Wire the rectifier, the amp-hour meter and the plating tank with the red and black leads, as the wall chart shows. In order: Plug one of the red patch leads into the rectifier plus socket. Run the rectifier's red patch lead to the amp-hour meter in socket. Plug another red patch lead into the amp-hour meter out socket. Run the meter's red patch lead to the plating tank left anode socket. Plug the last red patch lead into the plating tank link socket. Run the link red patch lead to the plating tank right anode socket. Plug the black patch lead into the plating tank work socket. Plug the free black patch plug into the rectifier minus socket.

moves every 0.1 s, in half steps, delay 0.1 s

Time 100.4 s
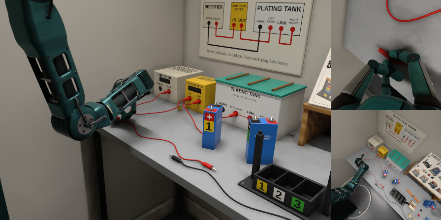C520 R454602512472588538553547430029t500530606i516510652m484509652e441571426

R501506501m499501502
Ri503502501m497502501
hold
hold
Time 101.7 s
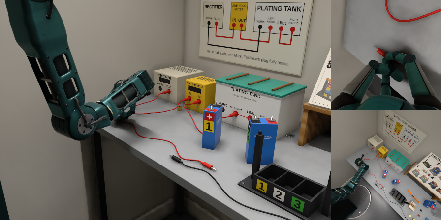C520 R454603512472588538553547430014t500530606i507504649m493504649e441571426

hold
hold
hold
R500490500
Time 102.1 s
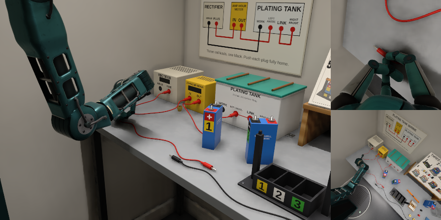C520 R454603512472588538553547430014t500529605i508504649m493504649e441571426

R500478500
R500460500
R500448500
R500462500
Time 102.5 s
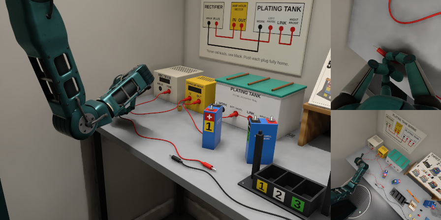C520 R454597512472588538553547430014t500529605i508504649m493504649e442571426

hold
R499498501
hold
Ri490494495m510494493
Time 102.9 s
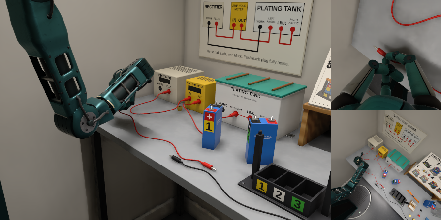C520 R454594512472588537553547430014t500529605i508504649m493504649e442570427

Ri482490486m517490486
Rt500501501m517490487
hold
hold
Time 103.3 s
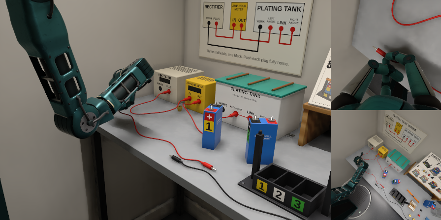C520 R454594512472588538553547430013t500529606i507504649m493504649e442570427

hold
hold
hold
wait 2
R511476497503504500500
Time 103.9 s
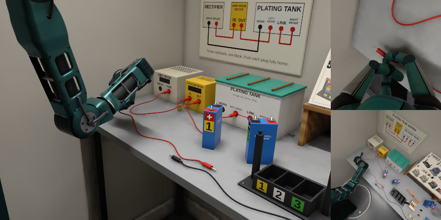C520 R454594512472588538553547430014t500530606i507504649m493504649e442570427

R523448494506508500500
R542428486510514499500
R558424476513518496500
R565428463513524496500
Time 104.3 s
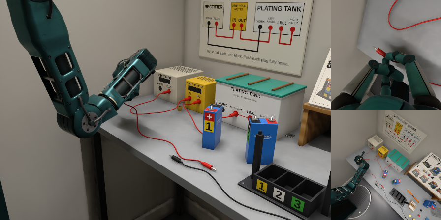C520 R461582510476586544548550428014t500530606i507504649m493504649e444570427

R568434454511528497500
R570442443510532499500
R570452435508534497500
R570462429507536499500
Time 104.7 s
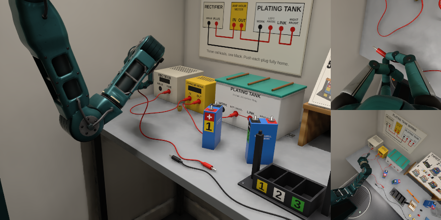C520 R476569500488582556533556424014t500530606i507504649m493504649e446570424

R568470426506538503500
R567478420503540506500
R567486418503544508500
R569494419503546511500
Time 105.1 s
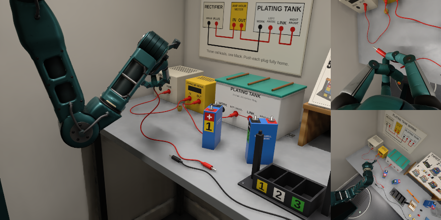C520 R491562484503580560510559420014t500530606i507504649m493504649e446571418

R570500420503546511500
R573504420503548514500
R576506423506548517500
R582508426507546518500
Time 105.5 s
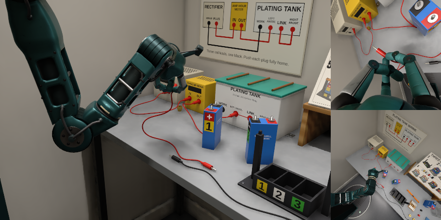C520 R509562465517579560472562426014t500530606i507504649m493504649e445571412

R586508433509544517500
R590504440511542517500
R594502447513540515500
R600496456513538513500
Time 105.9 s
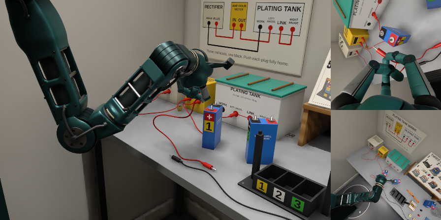C520 R528563452525576560444562444014t500530606i507504649m493504649e451570410

R602490466513534513500
R603484481513528510500
R605482497513524507500
R602486522513518507500
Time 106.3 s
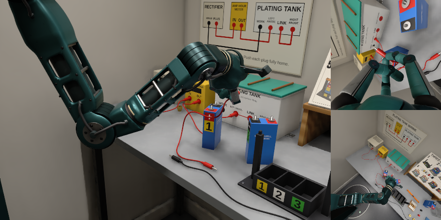C520 R550560447531572561429561464014t500530606i507504649m493504649e465565409

R594496545511512508500
R571520565507506510500
R544546578500498511500
R516570578496494513500
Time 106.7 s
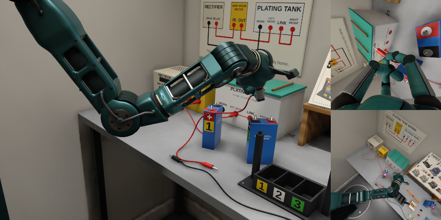C520 R565562456529571564424558471014t500530606i507504649m493504649e474561412

R493584569493492513500
R479592558490490513500
R472592548489490511500
R476582538492490509500
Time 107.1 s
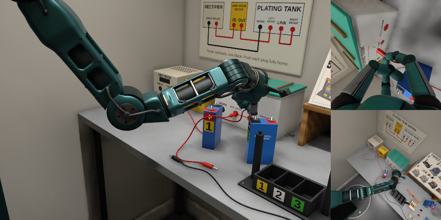C520 R563580470518577561421548463014t500530606i507504649m493504649e476559418

R485564527494492509500
R494538517
R500520511
hold
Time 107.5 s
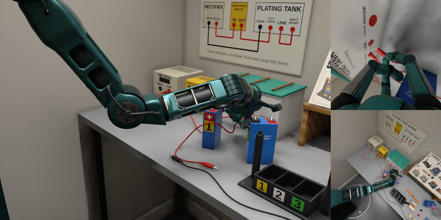C520 R560592475511580559420543458014t500530606i507504649m493504649e475559420

hold
hold
R500500500
R501500501
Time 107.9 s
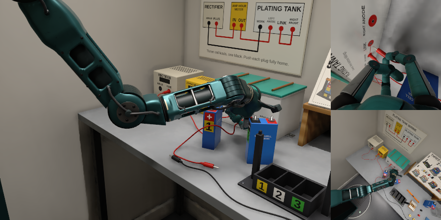C520 R560592475511580559420543458014t500530606i507504649m493504649e475559420

R506504506
R510508510
R510506510
R509502508
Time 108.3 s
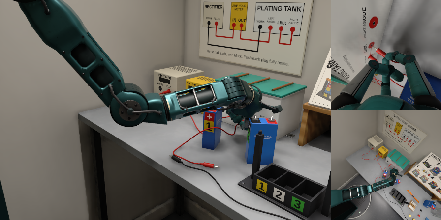C520 R562593477511580559420543458014t500530606i507504649m493504649e476559421

R507500507
R506498506
hold
hold
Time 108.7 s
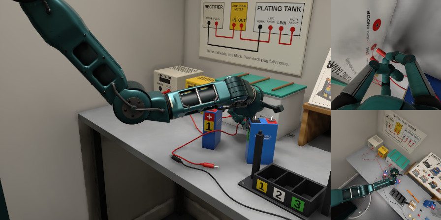C520 R563593478511580559420543458014t500530606i507504649m493504649e478557422

hold
R503496500
R504492501
R506492503
R507494507
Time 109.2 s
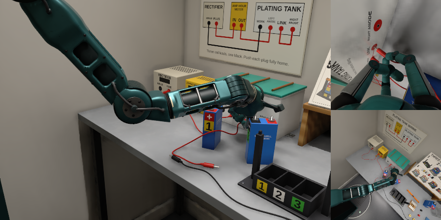C520 R563593478511580559420543458014t500530606i507504649m493504649e478557422

R510498510
R511498511
R511500511
R513498510
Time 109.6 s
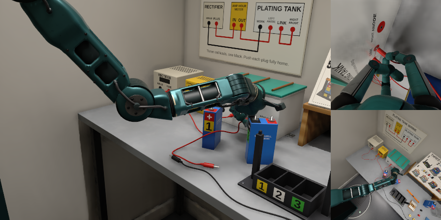C520 R564592479511580559420542457014t500530606i507504649m493504649e480556423

R513496510
R514496511
R516494510
R516492510
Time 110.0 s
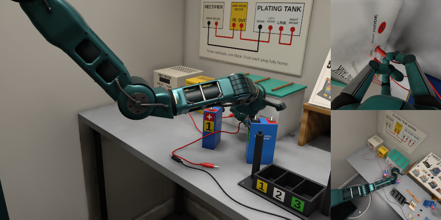C520 R565592480510580559420542457014t500530606i507504649m493504649e481555423

R511496508
R511498508500502497500
R510500510
R511502511
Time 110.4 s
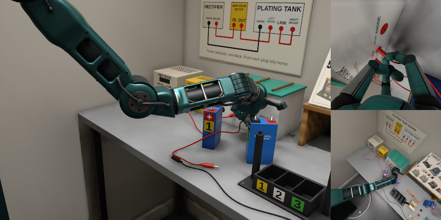C520 R566592480510580559420542457014t500530606i507504649m493504649e482554424

hold
R511500508
hold
hold
R507498504
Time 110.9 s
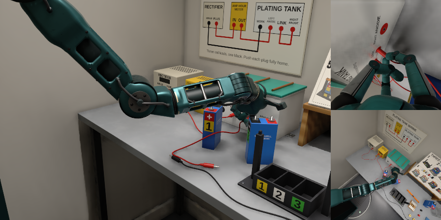C520 R566592480511581558420542457014t500530606i507504649m493504649e482554424

R503498500
R497500497
R493500493
hold
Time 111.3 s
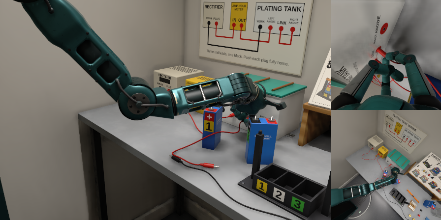C520 R565592480512580559420543458014t500530606i507504649m493504649e481555423

hold
hold
hold
Rt500499498i500500498m499500498
Rt500499499i509505499m491505499
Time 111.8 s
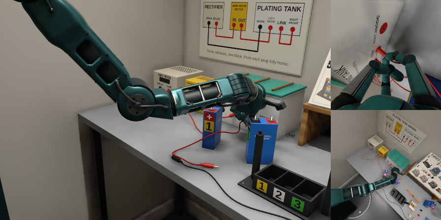C520 R565592480512580559420543458014t500530606i507504649m493504649e480556423

Rm491505499
R496500499i510506499m490506499
Rt500500501i508505503m492505503
Ri503502504m496502504
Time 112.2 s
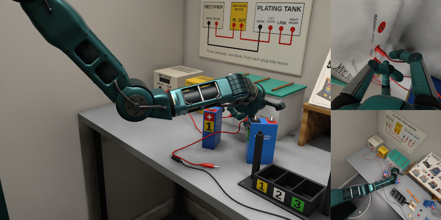C520 R565592479512580559420543458027t500529605i516509647m484509647e480556423

Ri500500504m500500504
hold
Ri498499501m502499501
hold
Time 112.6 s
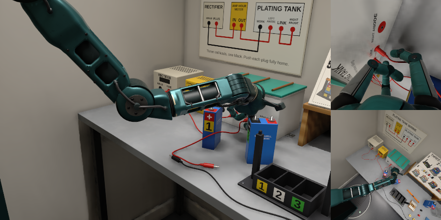C520 R565592480512580559420543458030t500529606i517510652m483510652e480556423

hold
R501476493490492490500
R503450486480482477500
R504440484466472463500
R503446489455464455500
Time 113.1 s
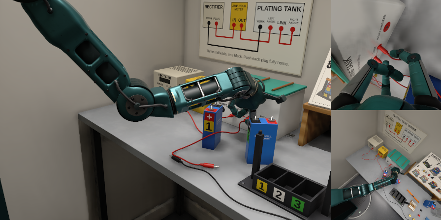C520 R565587478515583554426545450029t500529606i517510652m483510652e480556423

R501452493449462449500
R500460492447462451500
R499466490447462451500
R497468489446460452500
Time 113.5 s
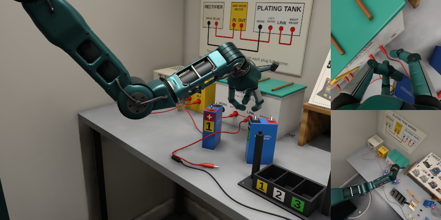C520 R566577475535589529460542418029t500529606i517510652m483510652e479556426

R494470486446462455500
R493470484446462455500
R490472484446460455500
R486474486445460456500
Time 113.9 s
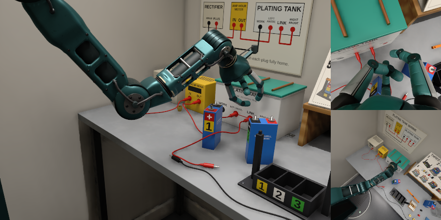C520 R566570471560580508497513401029t500529606i517510652m483510652e476557428

R483476486443460458500
R479478487442460459500
R474478486442458462500
R469480486440458464500
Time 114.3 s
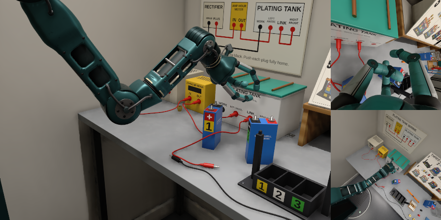C520 R563564468581558501524468408029t500529606i517510652m483510652e469561429

R466484486442458465500
R462488487440456466500
R458490486439456468500
R453494488439456471500
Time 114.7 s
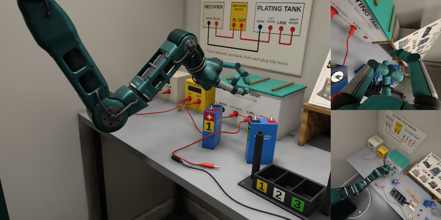C520 R556560465593536509534427441029t500529606i517510652m483510652e461566426

R450496488438454472500
R449500486438454475500
R446504486436454476500
R446506486436454476500
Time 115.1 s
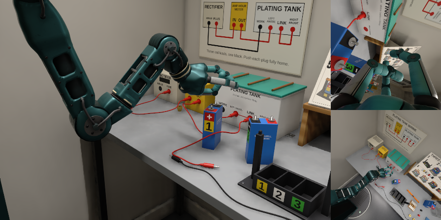C520 R545559463593525527528404491029t500529606i517510652m483510652e451569422

R449510486436454479500
R450514485436454482500
R450518485435454483500
R453520482435454483500
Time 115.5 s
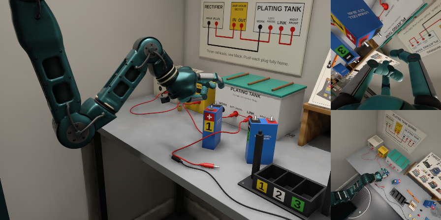C520 R534561460584528546506410542029t500529606i517510652m483510652e442572417

R457524480433456485500
R460528478432456486500
R466530478432456489500
R470532473431458493500
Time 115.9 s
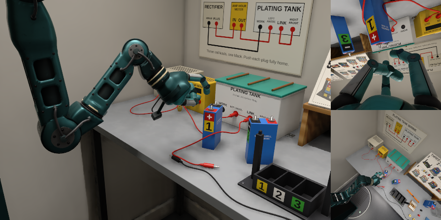C520 R524566456571544555477441577029t500529606i517510652m483510652e434573413

R474536469429458495500
R479536468429460495500
R483538463428460496500
R488538460429460498500
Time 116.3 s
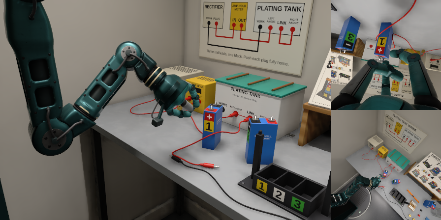C520 R518574449558568546449486585029t500529606i517510652m483510652e430573411

R494538460429462500500
R497538460428464502500
R501538459428462502500
R504540462429464503500
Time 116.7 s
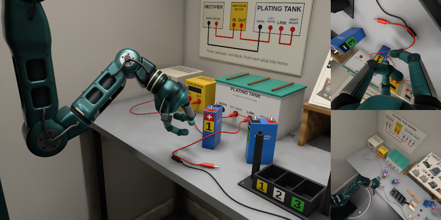C520 R516583440548585520427526563029t500529606i517510652m483510652e428573410

R508538469439470502500
R510536476453476502500
R508530486473484502500
R507522493487492501500
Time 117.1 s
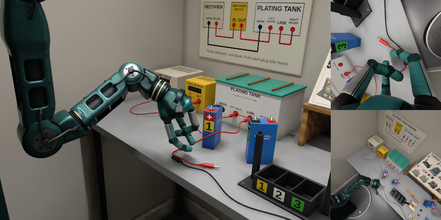C520 R518592432545589489415546526029t500529606i517510652m483510652e425572408

hold
hold
hold
hold
